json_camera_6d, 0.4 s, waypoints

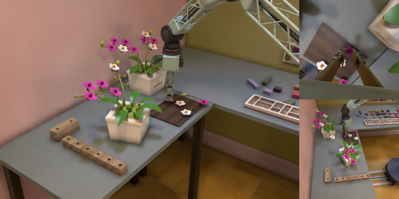R 105 -22 1852, -1 87 49, 11 -48 87, 26. Camera 921, 1 -87 -49
{"arm": {"position": [0.105, -0.022, 1.852], "rotation": [-0.994, -0.061, 0.089, 0.108, -0.482, 0.869], "gripper": 0.026}}

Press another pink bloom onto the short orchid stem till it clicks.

{"arm": {"position": [0.105, -0.022, 1.852], "rotation": [-0.994, -0.056, 0.092, 0.108, -0.483, 0.869], "gripper": 0.016}}
